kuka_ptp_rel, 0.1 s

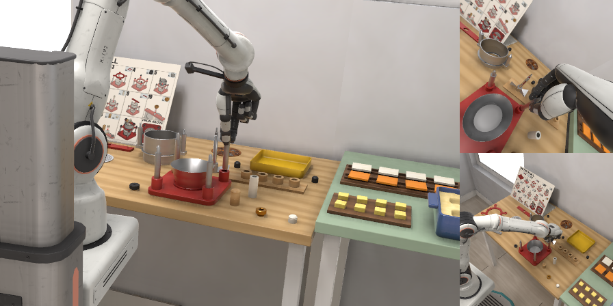R joints 30 13 109 30 34 -68, 622 -222 149, 2 0 -100, 100 0 2, 5, tips 22 52 176, 34 78 178, 9 79 178, -14 61 80, -31 60 72. Torso joints 486. Base. Camera -944 -441 596, 95 13 -30, 16 -98 8

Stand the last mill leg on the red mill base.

PTP_REL {A1 0.06, A2 0.24, A3 0.07, A4 0.46, A5 -0.24, A6 -0.41}
GRIP(0.0)
